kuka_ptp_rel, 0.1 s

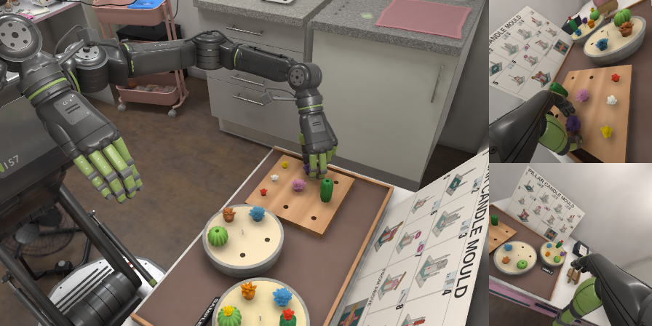R joints 122 20 -82 103 -93 98 -97, 427 -7 312, 0 0 -100, 100 0 0, 96, tips 15 -12 123, 21 106 124, 4 106 125, -13 107 122, -28 104 102. L joints 69 67 -66 71 105 -62 -41, 543 437 45, 0 -1 -100, -79 62 0, 43, tips 15 -18 124, 24 -75 125, 6 -76 125, -10 -40 66, -21 -39 59. Torso joints 372. Camera 903 -239 738, -49 57 -66, 79 61 -6

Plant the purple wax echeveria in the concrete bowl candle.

L: GRIP(35.4)
L: SET_thumb({thumb_x 0.1, thumb_y -1.4, thumb_z 0.1})
L: SET_index({index_x 0.0, index_y 2.3, index_z 0.0})
L: SET_middle({middle_x 0.1, middle_y 1.9, middle_z 0.0})
